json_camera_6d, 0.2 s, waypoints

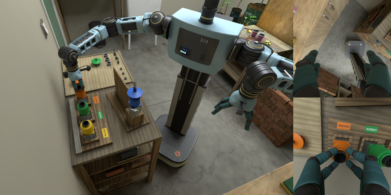R -392 -59 1009, -6 68 74, 48 66 -57, 19, tips 19 -18 130, 19 17 131, -19 18 131, -19 -16 130. L 344 77 708, -5 67 74, -84 -43 33, 112, tips 19 66 131, 19 -66 131, -19 -66 131, -19 66 131. Base. Camera 1708, 5 -67 -74
{"right": {"position": [-0.392, -0.059, 1.009], "rotation": [0.876, -0.320, 0.360, 0.479, 0.665, -0.574], "gripper": 0.019, "thumb": [0.019, -0.018, 0.130], "index": [0.019, 0.017, 0.131], "middle": [-0.019, 0.018, 0.131], "ring": [-0.019, -0.016, 0.130]}, "left": {"position": [0.344, 0.077, 0.708], "rotation": [-0.538, 0.603, -0.589, -0.841, -0.428, 0.331], "gripper": 0.112, "thumb": [0.019, 0.066, 0.131], "index": [0.019, -0.066, 0.131], "middle": [-0.019, -0.066, 0.131], "ring": [-0.019, 0.066, 0.131]}, "base": [0.000, 0.000, 0.000]}

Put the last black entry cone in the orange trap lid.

{"right": {"position": [-0.392, -0.059, 1.010], "rotation": [0.876, -0.321, 0.360, 0.479, 0.665, -0.574], "gripper": 0.029, "thumb": [0.018, -0.023, 0.131], "index": [0.019, 0.021, 0.131], "middle": [-0.019, 0.021, 0.131], "ring": [-0.019, -0.024, 0.131]}, "left": {"position": [0.343, 0.077, 0.708], "rotation": [-0.538, 0.604, -0.588, -0.841, -0.428, 0.331], "gripper": 0.112, "thumb": [0.019, 0.066, 0.131], "index": [0.019, -0.066, 0.131], "middle": [-0.019, -0.066, 0.131], "ring": [-0.019, 0.066, 0.131]}, "base": [0.000, 0.000, 0.000]}
